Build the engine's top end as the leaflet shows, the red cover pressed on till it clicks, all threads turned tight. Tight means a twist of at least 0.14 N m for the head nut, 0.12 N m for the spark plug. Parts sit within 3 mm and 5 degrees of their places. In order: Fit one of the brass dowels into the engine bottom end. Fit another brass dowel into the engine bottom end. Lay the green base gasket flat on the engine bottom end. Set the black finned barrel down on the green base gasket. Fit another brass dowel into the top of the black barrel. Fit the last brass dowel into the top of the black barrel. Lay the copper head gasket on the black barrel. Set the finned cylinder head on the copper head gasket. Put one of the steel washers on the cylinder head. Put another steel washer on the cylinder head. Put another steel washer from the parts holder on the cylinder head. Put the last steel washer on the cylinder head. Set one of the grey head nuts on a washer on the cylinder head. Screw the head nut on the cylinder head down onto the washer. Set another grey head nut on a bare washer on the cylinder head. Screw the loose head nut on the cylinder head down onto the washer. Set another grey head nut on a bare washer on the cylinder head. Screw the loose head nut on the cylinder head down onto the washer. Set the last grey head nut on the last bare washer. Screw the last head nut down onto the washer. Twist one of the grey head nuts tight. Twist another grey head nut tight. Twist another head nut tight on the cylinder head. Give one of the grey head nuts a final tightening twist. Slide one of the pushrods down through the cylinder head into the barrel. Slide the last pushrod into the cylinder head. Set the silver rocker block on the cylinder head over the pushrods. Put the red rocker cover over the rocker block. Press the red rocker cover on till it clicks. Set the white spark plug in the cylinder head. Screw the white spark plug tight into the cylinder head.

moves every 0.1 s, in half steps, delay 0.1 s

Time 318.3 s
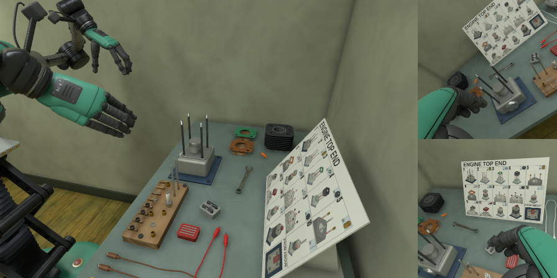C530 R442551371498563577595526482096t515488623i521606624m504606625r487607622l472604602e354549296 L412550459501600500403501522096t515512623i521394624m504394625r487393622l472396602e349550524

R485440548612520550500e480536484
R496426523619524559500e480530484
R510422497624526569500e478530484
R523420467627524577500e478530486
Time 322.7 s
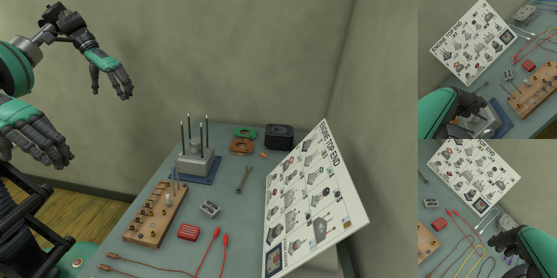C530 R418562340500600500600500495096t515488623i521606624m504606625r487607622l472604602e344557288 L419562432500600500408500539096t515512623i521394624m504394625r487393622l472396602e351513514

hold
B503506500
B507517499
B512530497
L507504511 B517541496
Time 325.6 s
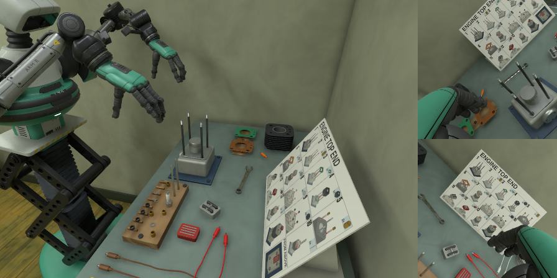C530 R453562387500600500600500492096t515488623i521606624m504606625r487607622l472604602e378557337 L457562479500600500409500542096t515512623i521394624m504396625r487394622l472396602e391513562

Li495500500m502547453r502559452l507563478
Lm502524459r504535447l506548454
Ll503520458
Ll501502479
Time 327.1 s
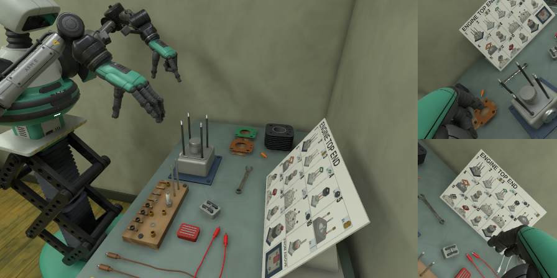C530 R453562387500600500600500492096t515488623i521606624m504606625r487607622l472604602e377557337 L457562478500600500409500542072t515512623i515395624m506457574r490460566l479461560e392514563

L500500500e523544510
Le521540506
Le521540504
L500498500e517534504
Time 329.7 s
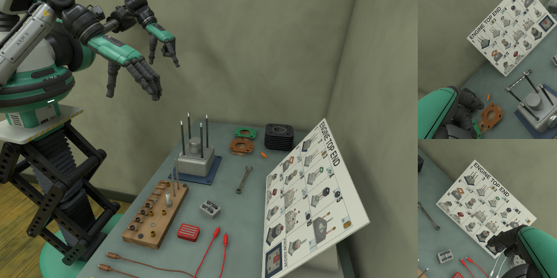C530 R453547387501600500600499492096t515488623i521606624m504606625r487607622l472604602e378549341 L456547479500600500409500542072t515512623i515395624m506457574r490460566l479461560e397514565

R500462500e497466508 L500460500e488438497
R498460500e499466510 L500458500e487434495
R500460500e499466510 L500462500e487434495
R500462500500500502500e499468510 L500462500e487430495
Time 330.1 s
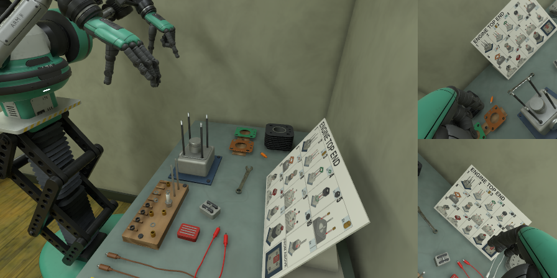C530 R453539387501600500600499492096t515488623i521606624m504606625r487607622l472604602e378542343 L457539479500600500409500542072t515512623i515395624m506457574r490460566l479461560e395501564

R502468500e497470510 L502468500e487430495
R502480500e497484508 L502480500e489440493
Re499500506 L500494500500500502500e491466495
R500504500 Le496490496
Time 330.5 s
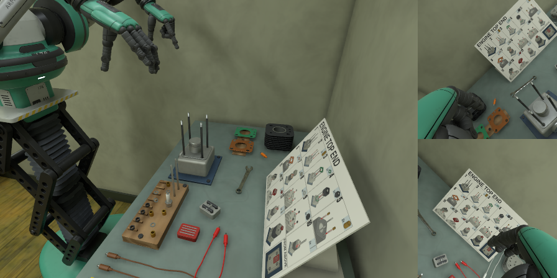C530 R453532387500600500600500492096t515488623i521606624m504606625r487607622l472604602e378535345 L457532479500600500409500542072t515512623i515395624m506457574r490460566l479461560e392487563

hold
hold
hold
hold
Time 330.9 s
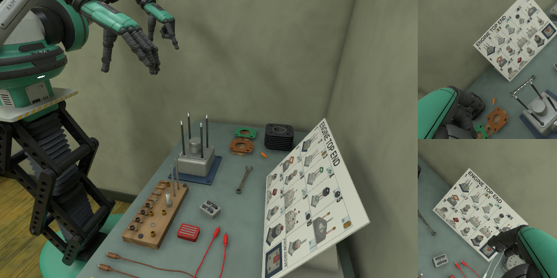C530 R454533387500600500600500492096t515488623i521606624m504606625r487607622l472604602e378537346 L457532479499600500409499542072t515512623i515395624m506457574r490460566l479461560e392486563

hold
hold
hold
hold
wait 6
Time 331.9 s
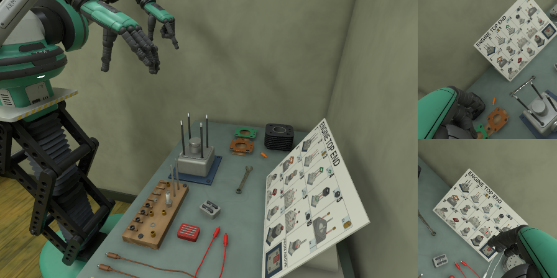C530 R453533387500600500600500492096t515488623i521606624m504606625r487607622l472604602e378536346 L457532479499600500409499542072t515512623i515395624m506457574r490460566l479461560e392486563

Le509520505
Le517536508
Le521544508
Le519540506
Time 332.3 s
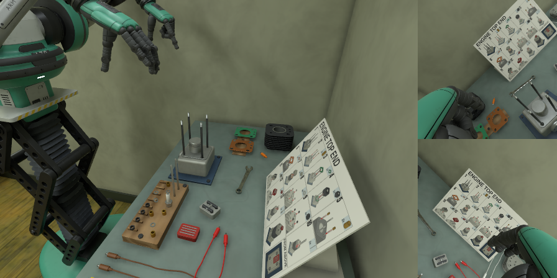C530 R453533387500600500600500492096t515488623i521606624m504606625r487607622l472604602e378537346 L457532479499600500409499542072t515512623i515395624m506457574r490460566l479461560e393489563

Le517536504
Le514532502
Le512530503
Le512528501
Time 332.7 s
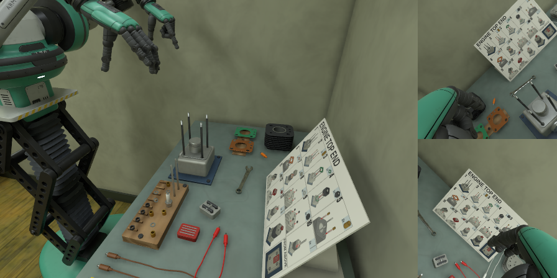C530 R453533387500600500600500492096t515488623i521606624m504606625r487607622l472604602e378536346 L457532479499600500409499542072t515512623i515395624m506457574r490460566l479461560e397497564

Le512528501
Le512526499
Le510522499
hold
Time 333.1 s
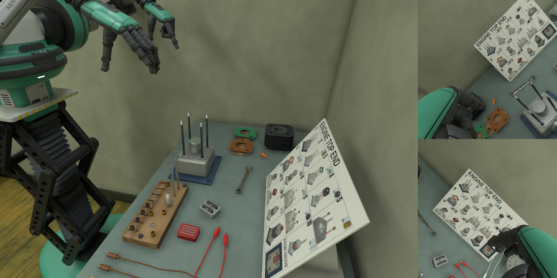C530 R453532387500600500600500492096t515488623i521606624m504606625r487607622l472604602e378536346 L457532479499600500409499542072t515512623i515395624m506457574r490460566l479461560e399503564

hold
hold
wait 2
R500508500e502514504 L500508500e494494501
R500524500e507538509 L502526500e488492501
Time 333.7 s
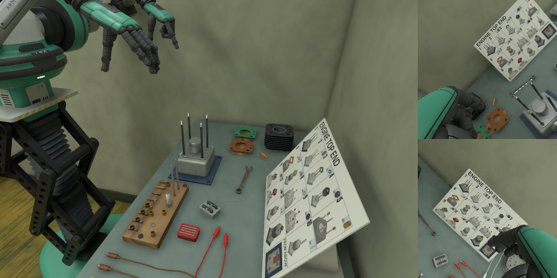C530 R453532387500600500600500492096t515488623i521606624m504606625r487607622l472604602e378537346 L457532479499600500409499542072t515512623i515395624m506457574r490460566l479461560e400504564

R500544500e509558511 L502542498e484498500
R502554498e509566509 L500552500e484508500
R502554500e509566507 L500554500e486514500
R500548500e511560507 L500546500e488516497
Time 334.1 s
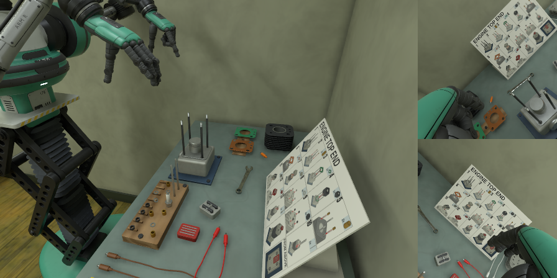C530 R454541387500600500600500492096t515488623i521606624m504606625r487607622l472604602e379547347 L457541478499600500409499542072t515512623i515395624m506457574r490460566l479461560e397504565

R498540500e513556507 L500540500e490516497
R498530500e517550508 L498530500e487514495
R498514500e517534510 L496516500e485500496
L498502500e488490497
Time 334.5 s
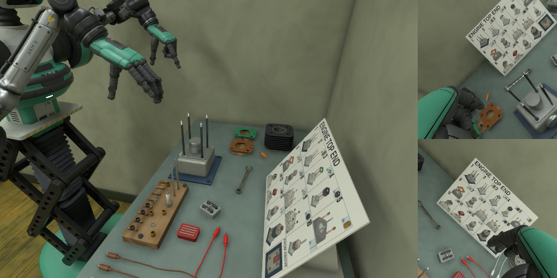C530 R454550387500600500600500492096t515488623i521606624m504606625r487607622l472604602e382559349 L457550479499600500409499542072t515512623i515395624m506457574r490460566l479461560e395507564

R498494500
hold
hold
hold
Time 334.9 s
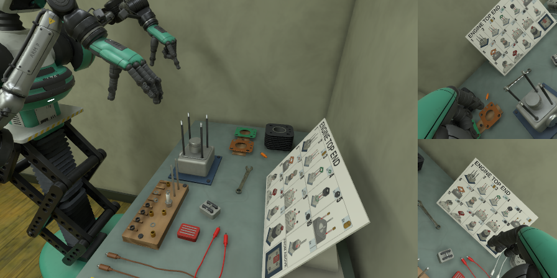C530 R453550387500600500600499492096t515488623i521606624m504606625r487607622l472604602e383561350 L457550479499600500409499542072t515512623i515395624m506457574r490460566l479461560e393506563

hold
hold
hold
hold
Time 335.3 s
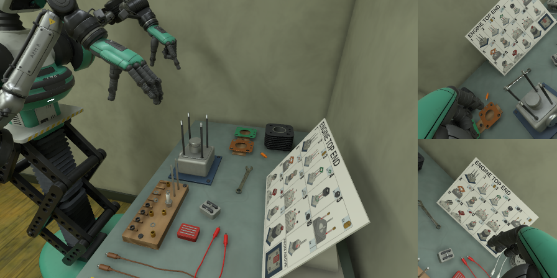C530 R453550387500600500600500492096t515488623i521606624m504606625r487607622l472604602e383561350 L457550479499600500409499542072t515512623i515395624m506457574r490460566l479461560e393506563

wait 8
Le506514503
Le515530506
Le517538508
Le517536506
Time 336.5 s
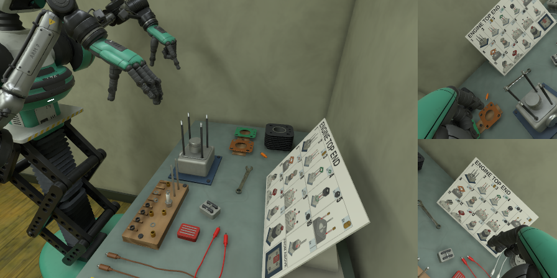C530 R453550387500600500600500492096t515488623i521606624m504606625r487607622l472604602e383561350 L457550478499600500409499542072t515512623i515395624m506457574r490460566l479461560e395509564

Le517534504
Le514530502
Le512530503
Le512528501
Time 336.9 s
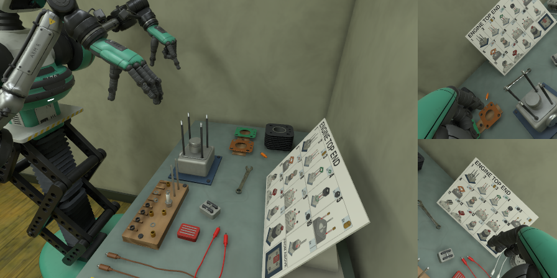C530 R453550387500600500600500492096t515488623i521606624m504606625r487607622l472604602e383561350 L457550479499600500409499542072t515512623i515395624m506457574r490460566l479461560e398516565

L500498500e512528501
Le512524499
Le512526499
hold
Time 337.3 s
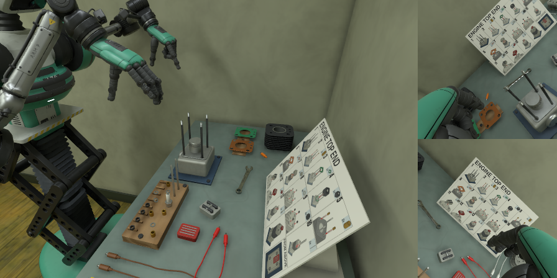C530 R453550387500600500600500492096t515488623i521606624m504606625r487607622l472604602e383561350 L457550479499600500409499542072t515512623i515395624m506457574r490460566l479461560e401522565

Le508518499
L500498500500500498500
hold
hold
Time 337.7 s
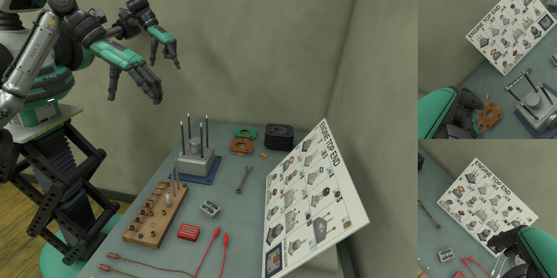C530 R453550387500600500600500492096t515488623i521606624m504606625r487607622l472604602e383561350 L457550479500600500409500542072t515512623i515395624m506457574r490460566l479461560e402525565

hold
hold
hold
R500490500e502496504 L498492498e496480500
R498474500e501482508 L498476498e486446502
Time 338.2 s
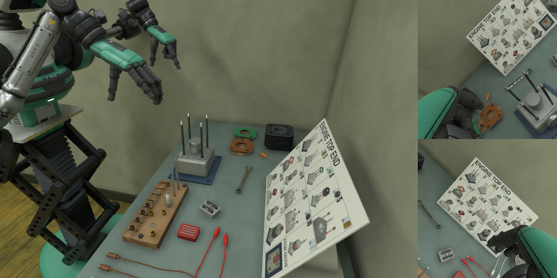C530 R453550387500600500600500492096t515488623i521606624m504606625r487607622l472604602e383561350 L457550479500600500409500542072t515512623i515395624m506457574r490460566l479461560e402525565

R498456500e499466512 L498456500e478416500
R498446500e499454512 L498444500e474402499
R498448500e499454510 L498446500e475406497
R500454500e499458508 L500454502e477414496
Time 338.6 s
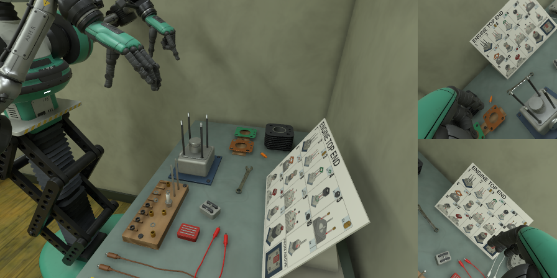C530 R453539387500600500600500492096t515488623i521606624m504606625r487607622l472604602e383552352 L457539478500600500409500542072t515512623i515395624m506457574r490460566l479461560e397505564

R502460500e497462508 L502462502e479418496
R502470500e493468507 L502470500e481418494
R502484500e491480507 L500482500e483428492
R500496500e494494505 Le485460496
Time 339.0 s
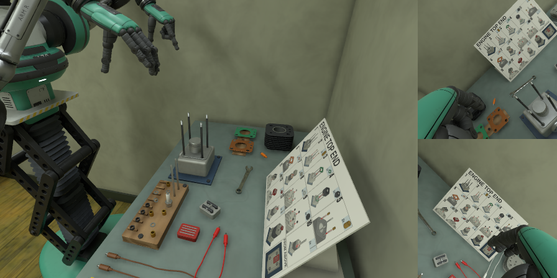C530 R453533387500600500600500492096t515488623i521606624m504606625r487607622l472604602e383546354 L457533479500600500409500542072t515512623i515395624m506457574r490460566l479461560e394492564

L500502500
hold
hold
hold
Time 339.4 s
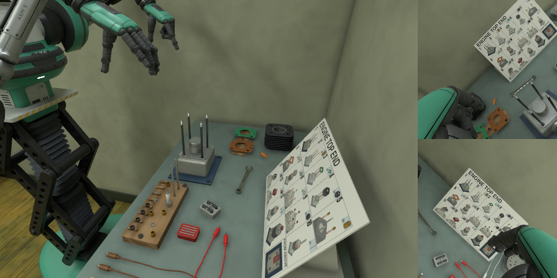C530 R453533387500600500600500492096t515488623i521606624m504606625r487607622l472604602e382546354 L457533479500600500409500542072t515512623i515395624m506457574r490460566l479461560e392487563

hold
hold
hold
hold
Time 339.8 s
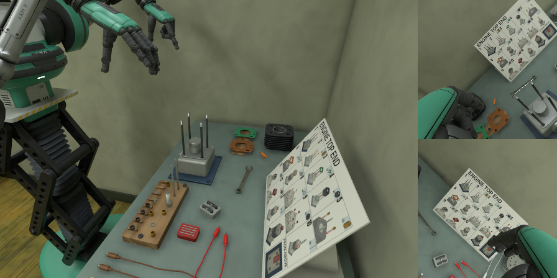C530 R453533387500600500600500492096t515488623i521606624m504606625r487607622l472604602e382545354 L457533479500600500409500542072t515512623i515395624m506457574r490460566l479461560e392487563

hold
hold
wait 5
Le508516503
Le517534506
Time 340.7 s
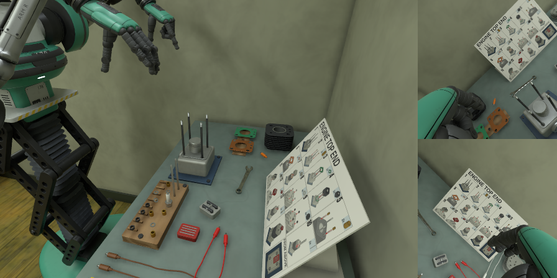C530 R453533387500600500600500492096t515488623i521606624m504606625r487607622l472604602e382545354 L457533479500600500409500542072t515512623i515395624m506457574r490460566l479461560e392487563

Le519538506
Le517536504
Le516534502
Le514534502
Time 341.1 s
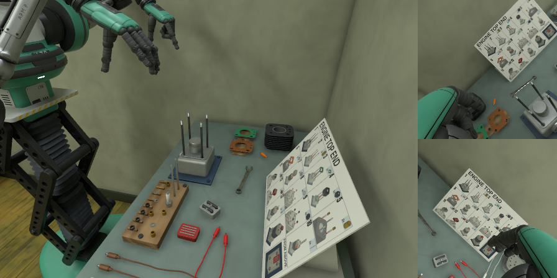C530 R453533387500600500600500492096t515488623i521606624m504606625r487607622l472604602e382545354 L457533479500600500409500542072t515512623i515395624m506457574r490460566l479461560e395494564

Le514530500
Le512528501
Le512526499
Le512528499
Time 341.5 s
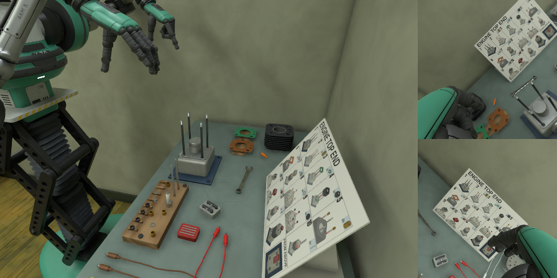C530 R453533387500600500600500492096t515488623i521606624m504606625r487607622l472604602e382545354 L457533479500600500409500542072t515512623i515395624m506457574r490460566l479461560e398501565

Le512528499
L500498500
Le506510497
hold
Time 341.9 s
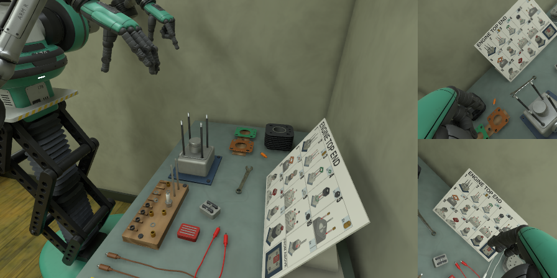C530 R453533387500600500600500492096t515488623i521606624m504606625r487607622l472604602e382545354 L457533479500600500409500542072t515512623i515395624m506457574r490460566l479461560e400506564

hold
hold
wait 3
B500498500
B501489500
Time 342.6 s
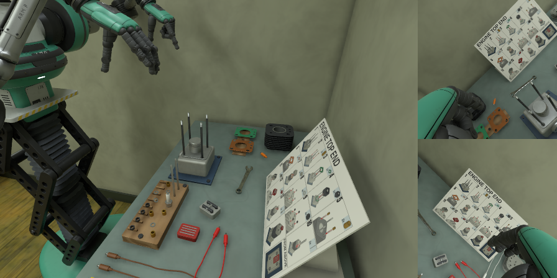C530 R453533387500600500600500492096t515488623i521606624m504606625r487607622l472604602e382545354 L457533479500600500409500542072t515512623i515395624m506457574r490460566l479461560e401506564

B502475500
B503464500
B503461499
B503468499
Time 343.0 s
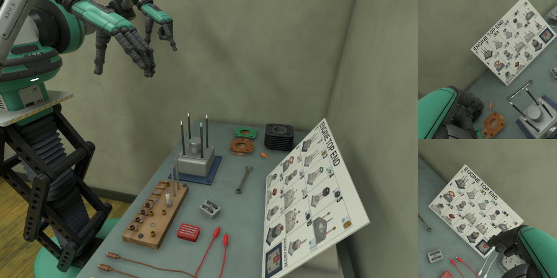C530 R452533377500600499600500492096t515488623i521606624m504606625r487607622l472604602e381545346 L456533469500600499409500542072t515512623i515395624m506457574r490460566l479461560e399506556

B501483500
hold
hold
hold
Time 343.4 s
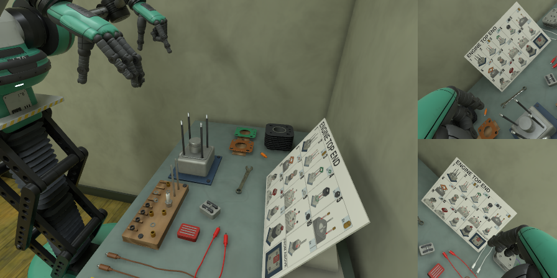C530 R450533368500600501600500492096t515488623i521606624m504606625r487607622l472604602e379545337 L454532460500600501409500542072t515512623i515395624m506457574r490460566l479461560e398506547

hold
hold
hold
hold
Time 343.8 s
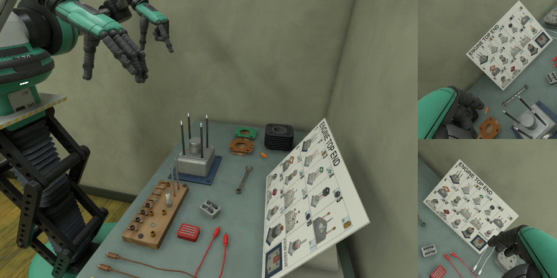C530 R450533370500600500600500492096t515488623i521606624m504606625r487607622l472604602e379545338 L454532462500600500409500542072t515512623i515395624m506457574r490460566l479461560e398506548

hold
hold
hold
hold
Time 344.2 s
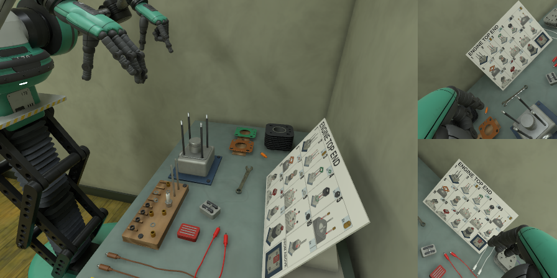C530 R450533370500600500600500492096t515488623i521606624m504606625r487607622l472604602e379545337 L454533462500600500409500542072t515512623i515395624m506457574r490460566l479461560e398506547

hold
hold
hold
hold
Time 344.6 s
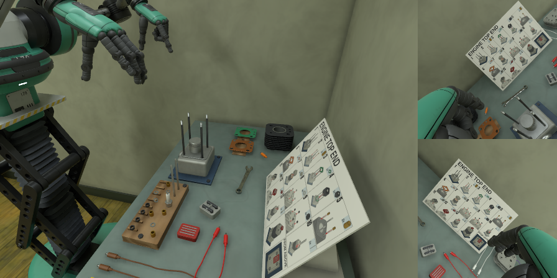C530 R450533369500600500600500492096t515488623i521606624m504606625r487607622l472604602e379545337 L454532461500600500409500542072t515512623i515395624m506457574r490460566l479461560e398506547

hold
hold
L500500500500498500500
L503504508502496500500
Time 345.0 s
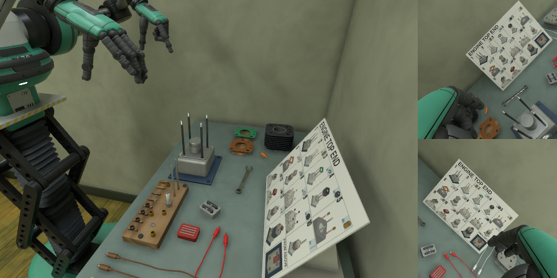C530 R450533370500600500600500492096t515488623i521606624m504606625r487607622l472604602e379545337 L454533462500600500409500542072t515512623i515395624m506457574r490460566l479461560e398506547

L508508519502490498500
L511512531502486496500
L515516541502480496500e479500512
L517520548502476496500
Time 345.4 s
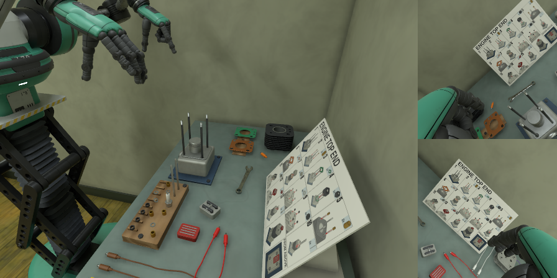C530 R450533370500600500600500492096t515488623i521606624m504606625r487607622l472604602e379545337 L456535466502600501406501534072t515512623i515395624m506457574r490460566l479461560e396507549

L518524556501472494500
L517530565501468494500
L516532569499466494500e462518520
L514536573499464492500e462520518
